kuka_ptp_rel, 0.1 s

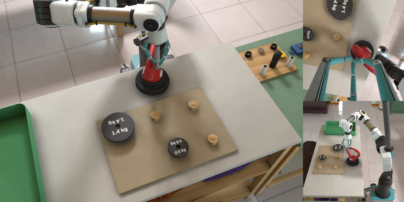R joints 143 50 -106 111 -62 95 75, 462 -153 196, 0 0 -100, -96 27 0, 8, tips 0 -13 200, -2 5 195, -12 6 200. Torso joints 177. Base. Camera 1212 -444 1112, -53 19 -82, 35 94 -1

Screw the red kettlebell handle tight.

PTP_REL {A1 0.14, A2 0.37, A3 -0.01, A4 0.09, A5 -0.05, A6 0.19, A7 0.15}
GRIP(22.5)
SET_index({index_x 2.8, index_y 0.7, index_z -0.3})
